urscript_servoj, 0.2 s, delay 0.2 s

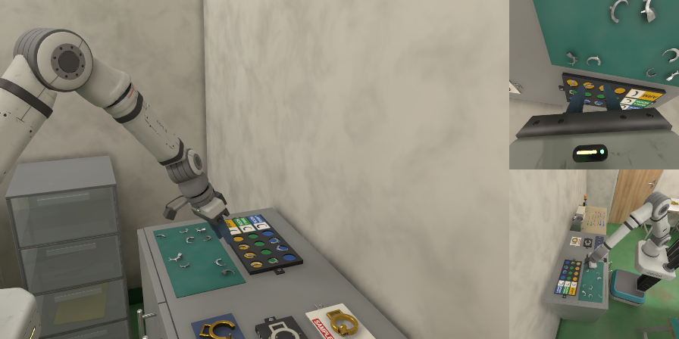R joints -39 36 103 -36 22 45, 573 350 74, 43 6 -90, -40 91 -12, 34. Torso joints 565. Base. Camera 449 -590 599, 20 92 -34, 98 -20 2
servoj([-0.6773, 0.6349, 1.8013, -0.6298, 0.3815, 0.7898])
rq_move(175)
set_torso([0.565])
set_base([0.000, 0.000, 0.0000])

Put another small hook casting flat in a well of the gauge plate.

servoj([-0.7312, 0.6013, 1.8499, -0.6683, 0.4868, 0.1468])
